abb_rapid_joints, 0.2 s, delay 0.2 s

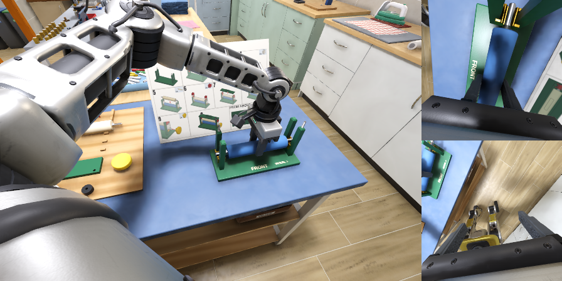R joints 129 51 -94 124 -55 97 -105, 297 -168 1194, 0 0 -100, 0 -100 0, 110. L joints 95 25 -115 83 -82 67 11, 495 121 923, 0 0 -100, 70 71 0, 39. Torso joints 473. Base. Head 32 47. Camera 108 42 1346, 58 36 -73, 53 -85 0
T_ROB_R: MoveAbsJ [129.0,50.5,-93.9,124.5,-54.6,97.4,-104.5], vmax, fine, tool0;
T_ROB_R: g_MoveTo 110.0;
T_ROB_L: MoveAbsJ [94.5,24.6,-115.4,82.7,-82.3,67.3,11.1], vmax, fine, tool0;
T_ROB_L: g_MoveTo 39.3;
Set_torso [473.2];
Set_base [0.0,0.0,0.0];
Set_head [32.0,47.1];

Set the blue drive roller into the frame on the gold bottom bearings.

T_ROB_L: MoveAbsJ [94.5,24.6,-115.4,82.6,-82.3,67.3,11.1], vmax, fine, tool0;
T_ROB_L: g_MoveTo 54.3;
Set_base [-0.3,0.0,0.0];
